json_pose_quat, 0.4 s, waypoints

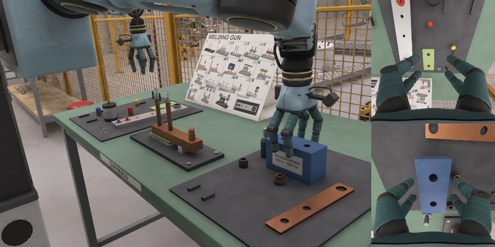R 444 -344 74, 0 0 -100, -100 -1 0, 71, tips 18 -44 131, 19 44 131, -19 44 131, -19 -44 131. L 464 377 165, 0 0 -100, -2 100 0, 50, tips 18 33 131, 19 -33 131, -19 -33 131, -19 33 131. Base. Camera -129 -778 381, 52 79 -33, 81 -58 -9
{"right": {"position": [0.444, -0.344, 0.074], "rotation": [0.001, 0.712, -0.703, 0.000], "gripper": 0.071, "thumb": [0.018, -0.044, 0.131], "index": [0.019, 0.044, 0.131], "middle": [-0.019, 0.044, 0.131], "ring": [-0.019, -0.044, 0.131]}, "left": {"position": [0.464, 0.377, 0.165], "rotation": [0.001, 0.012, -1.000, -0.001], "gripper": 0.050, "thumb": [0.018, 0.033, 0.131], "index": [0.019, -0.033, 0.131], "middle": [-0.019, -0.033, 0.131], "ring": [-0.019, 0.033, 0.131]}, "base": [0.000, 0.000, 0.000]}

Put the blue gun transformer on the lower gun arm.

{"right": {"position": [0.444, -0.344, 0.053], "rotation": [-0.001, 0.712, -0.702, 0.001], "gripper": 0.072}, "left": {"thumb": [0.019, 0.033, 0.131], "index": [0.019, -0.034, 0.131], "middle": [-0.019, -0.032, 0.131]}}
